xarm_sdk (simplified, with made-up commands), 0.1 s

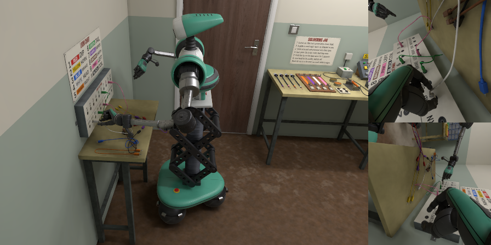R 422 -266 980, 70 20 -69, -30 96 -2, 11, tips 15 28 125, 15 65 126, 7 44 74, -10 40 66, -22 39 59. L 524 280 919, 94 0 -33, 0 100 0, 11, tips 15 -29 124, 15 -65 125, 6 -44 74, -10 -40 66, -22 -40 59. Base. Camera 35 1625 1768, 1 -85 -52, -100 -3 4
right.set_servo_cartesian([422.5, -266.2, 980.0, -178.6, 46.4, -161.8])
right.set_gripper_position(99)
right.move_thumb(14.7, 28.4, 124.7)
right.move_index(14.9, 65.4, 125.6)
right.move_middle(6.5, 43.7, 74.0)
right.move_ring(-10.0, 40.1, 65.9)
right.move_little(-21.5, 39.3, 59.5)
left.set_servo_cartesian([523.9, 279.8, 919.0, 180.0, 70.5, -179.9])
left.set_gripper_position(94)
left.move_thumb(14.9, -28.8, 124.2)
left.move_index(15.3, -64.9, 125.0)
left.move_middle(6.4, -43.8, 74.2)
left.move_ring(-9.7, -40.3, 65.5)
left.move_little(-22.0, -39.7, 58.9)
base.move(0.0, 0.0, 0.0)

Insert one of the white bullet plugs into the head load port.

right.set_servo_cartesian([422.4, -266.2, 980.0, -178.6, 46.4, -161.8])
right.set_gripper_position(102)
right.move_thumb(14.6, 28.7, 124.2)
right.move_index(14.9, 65.0, 125.4)
right.move_middle(6.5, 43.6, 74.0)
right.move_ring(-10.0, 40.1, 65.4)
right.move_little(-21.1, 39.4, 59.2)
left.set_servo_cartesian([521.2, 279.5, 918.8, 180.0, 70.5, -179.9])
left.move_thumb(14.8, -28.9, 124.2)
left.move_index(15.2, -64.9, 124.9)
left.move_middle(6.4, -43.9, 74.4)
left.move_ring(-9.7, -40.4, 65.4)
left.move_little(-21.0, -38.7, 59.8)
base.move(0.1, 0.0, 0.0)
